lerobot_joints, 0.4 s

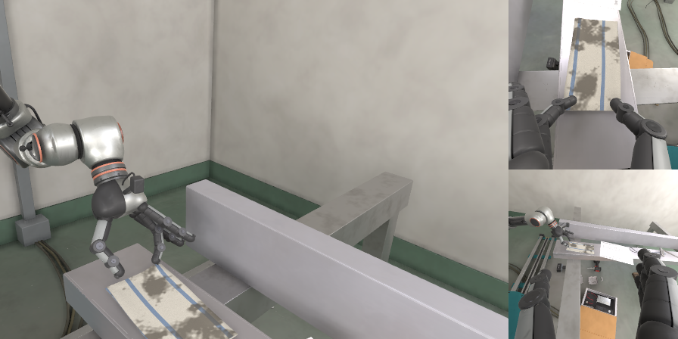R joints 47 27 -26 106 -92 74 -135, 530 -33 998, 17 89 -41, 96 -6 28, 126, tips 0 -75 145, 23 74 147, 0 74 147, -23 74 147. L joints -21 27 10 132 29 -72 95, 450 432 657, 61 -8 -79, -12 -99 2, 50, tips 0 35 145, 23 -100 131, 0 -33 147, -23 -100 131. Torso joints 551. Camera 971 112 1073, -60 71 -37, 74 66 7
{"right_j1.pos": 47.3, "right_j2.pos": 27.5, "right_j3.pos": -26.2, "right_j4.pos": 106.2, "right_j5.pos": -91.6, "right_j6.pos": 74.4, "right_j7.pos": -134.7, "right_grip.pos": 100, "right_thumb_x.pos": 0.0, "right_thumb_y.pos": -75.3, "right_thumb_z.pos": 145.1, "right_index_x.pos": 23.0, "right_index_y.pos": 73.6, "right_index_z.pos": 146.7, "right_middle_x.pos": 0.0, "right_middle_y.pos": 73.6, "right_middle_z.pos": 146.7, "right_ring_x.pos": -23.0, "right_ring_y.pos": 73.6, "right_ring_z.pos": 146.7, "left_j1.pos": -21.4, "left_j2.pos": 27.4, "left_j3.pos": 9.9, "left_j4.pos": 131.8, "left_j5.pos": 28.5, "left_j6.pos": -71.9, "left_j7.pos": 95.3, "left_grip.pos": 40, "left_thumb_x.pos": 0.0, "left_thumb_y.pos": 35.1, "left_thumb_z.pos": 144.7, "left_index_x.pos": 23.0, "left_index_y.pos": -100.2, "left_index_z.pos": 131.4, "left_middle_x.pos": 0.0, "left_middle_y.pos": -32.8, "left_middle_z.pos": 146.7, "left_ring_x.pos": -23.0, "left_ring_y.pos": -100.2, "left_ring_z.pos": 131.4, "t1.pos": 550.8}

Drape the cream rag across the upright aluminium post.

{"right_j1.pos": 47.3, "right_j2.pos": 27.4, "right_j3.pos": -26.2, "right_j4.pos": 106.1, "right_j5.pos": -91.7, "right_j6.pos": 74.4, "right_j7.pos": -134.8, "right_grip.pos": 100, "right_thumb_x.pos": 0.0, "right_thumb_y.pos": -75.3, "right_thumb_z.pos": 145.1, "right_index_x.pos": 23.0, "right_index_y.pos": 73.6, "right_index_z.pos": 146.8, "right_middle_x.pos": 0.0, "right_middle_y.pos": 73.6, "right_middle_z.pos": 146.8, "right_ring_x.pos": -23.0, "right_ring_y.pos": 73.6, "right_ring_z.pos": 146.8, "left_j1.pos": -20.2, "left_j2.pos": 26.0, "left_j3.pos": 7.9, "left_j4.pos": 127.4, "left_j5.pos": 26.8, "left_j6.pos": -68.7, "left_j7.pos": 93.8, "left_grip.pos": 40, "left_thumb_x.pos": 0.0, "left_thumb_y.pos": 34.2, "left_thumb_z.pos": 144.7, "left_index_x.pos": 23.0, "left_index_y.pos": -103.8, "left_index_z.pos": 127.7, "left_middle_x.pos": 0.0, "left_middle_y.pos": -33.4, "left_middle_z.pos": 146.8, "left_ring_x.pos": -23.0, "left_ring_y.pos": -103.8, "left_ring_z.pos": 127.7, "t1.pos": 550.8}
